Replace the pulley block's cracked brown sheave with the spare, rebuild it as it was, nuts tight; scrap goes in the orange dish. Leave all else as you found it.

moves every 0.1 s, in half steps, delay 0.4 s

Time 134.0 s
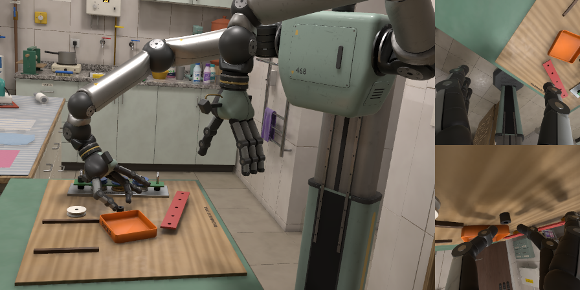C514 R444623552560574471554489583034t500473645i523598633m500525647r477598633e456524611 L509567489500600500430500571126t500576645i523426647m500426647r477426647e579469476

R507490498517500531500
R507490498517500531500
R506490499514500531500
R506490499514498531500
R507490500516500532500
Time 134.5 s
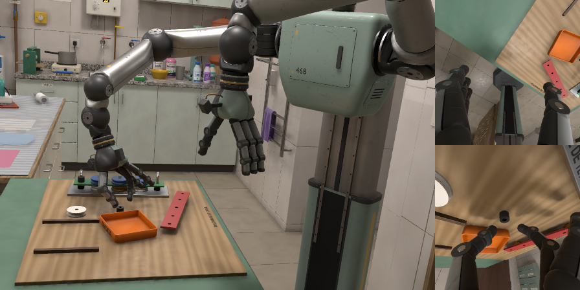C514 R444620552536592482557494582036t500472645i523602630m500526647r477602630e454517622 L509566489500600500430500571126t500576645i523426647m500426647r477426647e579469476

R507492498515500529500
R506494499509500517500
hold
hold
R502498501
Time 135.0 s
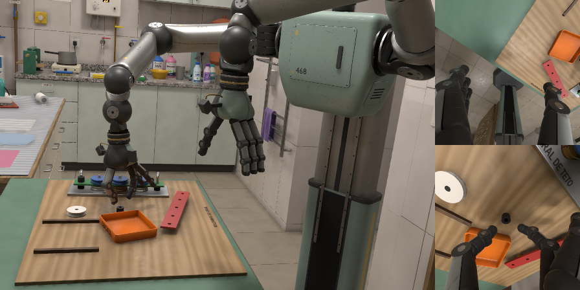C514 R444618552508600496558499582036t500472645i523602629m500526647r477602629e453513620 L509566489500600500430500571126t500576645i523426647m500426647r477426647e579469476

R502496501500504500500t500502500m500498500
R502480501500524500500t500504499i500499501m500494499r500499501
R499464504499550502500t500502500i500501500m500498500r500501500
R484452518499574502500e497486518
R467448533500592500500e498482526
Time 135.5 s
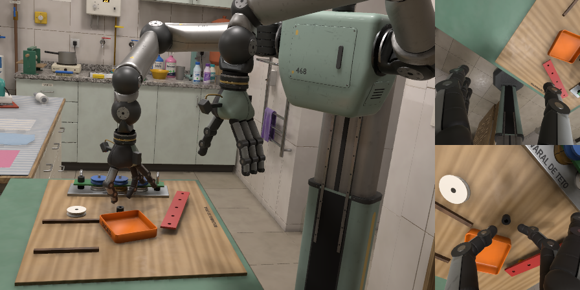C514 R444618552500600500558500582036t500472645i523602629m500526647r477602629e454512618 L509567489500600500430500571126t500576645i523426647m500426647r477426647e579469476

R450460550500600500500
R439480559498600499500m500501500e499488537
R434492563498600499500e498490532
R431492561499600502500e501486526
R433496562500600500500e503494520
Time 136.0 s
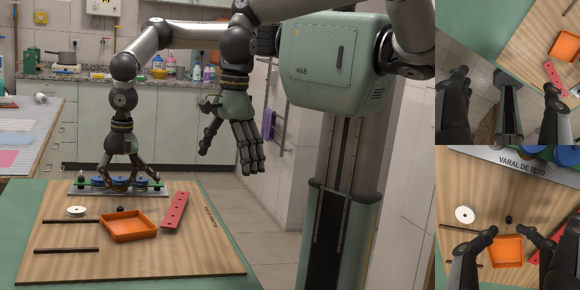C514 R440608555499600500591501541031t500474645i523602630m500523647r477602630e453509624 L509566489500600500430500571126t500576645i523426647m500426647r477426647e578469476

R433496562500600500500
R439500559500600500500
R442504556499598502500
R454510543500582503500
R468516531502564501500
